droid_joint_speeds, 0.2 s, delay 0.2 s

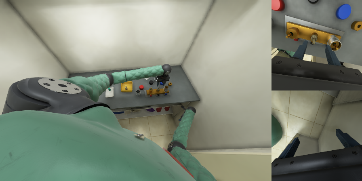R joints 17 -8 14 57 -12 -72 -80, 731 -232 578, 0 0 -100, 95 -30 0, 110. L joints 38 33 -54 98 48 -96 91, 737 151 942, 1 0 -100, 67 -74 1, 54. Torso joints 929. Base. Head 34 55. Camera 123 43 1677, 46 31 -83, 56 -83 0

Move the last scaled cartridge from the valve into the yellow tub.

[0.00, 0.00, 0.00, 0.01, 0.00, 0.00, 0.00, 0.00, 0.00, 0.00, 0.00, 0.01, 0.00, 0.00, 0.00, 0.51, 0.000, 0.000, 0.000, 0.00, 0.00, 0.00]
